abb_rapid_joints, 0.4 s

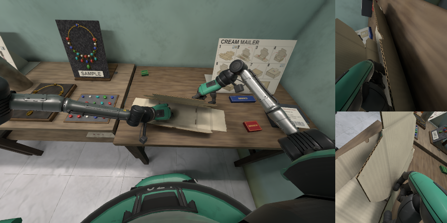R joints 33 42 -21 90 79 -90 -57, 469 -243 67, -12 -4 -99, 20 98 -6, 29, tips 16 16 107, 16 77 108, 7 44 74, -10 40 66, -21 39 60. L joints 91 30 -124 107 3 -25 35, 464 -31 15, 62 -3 -78, 4 100 -1, 49, tips 13 -3 124, 15 -91 125, 6 -44 74, -10 -40 66, -21 -39 60. Torso joints 262. Base. Head -7 49. Camera 120 -8 525, 57 -8 -82, -12 -99 1
T_ROB_R: MoveAbsJ [33.4,42.1,-21.4,89.8,79.4,-89.9,-56.6], vmax, fine, tool0;
T_ROB_R: g_MoveTo 29.3;
T_ROB_R: Set_thumb [16.2,16.3,107.0];
T_ROB_R: Set_index [16.0,77.1,107.5];
T_ROB_R: Set_middle [6.6,44.0,74.2];
T_ROB_R: Set_ring [-9.8,40.4,66.0];
T_ROB_R: Set_little [-21.3,39.1,59.8];
T_ROB_L: MoveAbsJ [91.1,29.7,-124.3,107.2,3.3,-25.4,35.4], vmax, fine, tool0;
T_ROB_L: g_MoveTo 48.9;
T_ROB_L: Set_thumb [12.9,-3.3,124.0];
T_ROB_L: Set_index [14.6,-90.6,125.1];
T_ROB_L: Set_middle [6.2,-43.8,74.4];
T_ROB_L: Set_ring [-9.8,-40.4,66.1];
T_ROB_L: Set_little [-21.3,-39.2,59.7];
Set_torso [262.0];
Set_base [0.0,0.0,0.0];
Set_head [-6.7,48.7];

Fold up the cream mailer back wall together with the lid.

T_ROB_R: MoveAbsJ [30.1,43.2,-20.5,92.8,78.8,-87.1,-57.0], vmax, fine, tool0;
T_ROB_R: g_MoveTo 29.8;
T_ROB_R: Set_thumb [16.1,16.4,106.9];
T_ROB_R: Set_index [15.0,79.4,107.2];
T_ROB_R: Set_middle [6.6,44.0,74.1];
T_ROB_R: Set_little [-21.1,39.1,59.9];
T_ROB_L: MoveAbsJ [89.9,29.1,-124.3,105.7,3.4,-24.9,35.8], vmax, fine, tool0;
T_ROB_L: g_MoveTo 34.1;
T_ROB_L: Set_thumb [24.8,-13.4,123.9];
T_ROB_L: Set_index [18.6,-86.8,126.1];
T_ROB_L: Set_ring [-9.2,-40.4,66.0];
T_ROB_L: Set_little [-20.7,-38.8,59.8];
Set_head [-6.8,48.6];
